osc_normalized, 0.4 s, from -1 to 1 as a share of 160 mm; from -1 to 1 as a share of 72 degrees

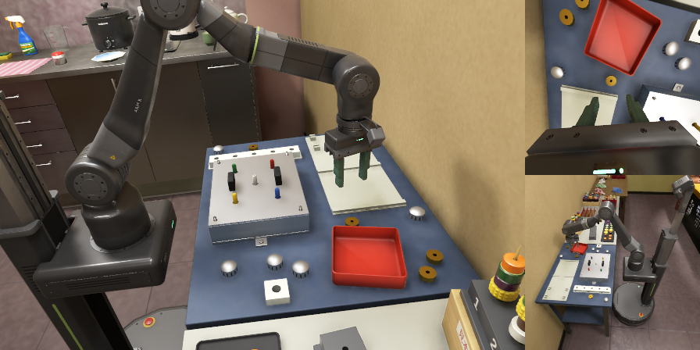R 637 -80 139, 0 0 -100, -96 -29 0, 49. Base. Camera 438 -750 608, 0 84 -54, 99 -7 -10

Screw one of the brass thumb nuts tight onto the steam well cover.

[0.035, -0.020, -0.485, 0.001, -0.001, 0.004, 0.10, 0.000, 0.000, 0.000]
